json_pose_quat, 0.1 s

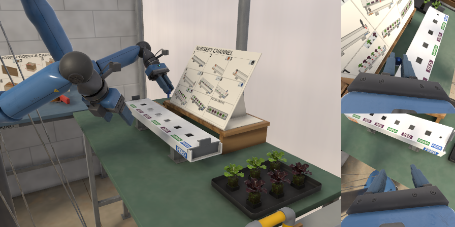R 411 -162 1049, 32 55 -77, 86 -50 0, 66. L 590 230 1035, 47 -51 -72, -74 -67 0, 20. Base. Camera 502 -929 1321, 8 94 -33, 100 -9 -2
{"right": {"position": [0.411, -0.162, 1.049], "rotation": [0.169, -0.815, -0.468, -0.295], "gripper": 0.066}, "left": {"position": [0.590, 0.230, 1.035], "rotation": [0.150, 0.848, -0.375, 0.343], "gripper": 0.020}, "base": [0.000, 0.000, 0.000]}

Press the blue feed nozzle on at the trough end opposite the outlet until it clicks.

{"left": {"position": [0.600, 0.179, 1.042], "rotation": [0.157, 0.844, -0.381, 0.342], "gripper": 0.000}}
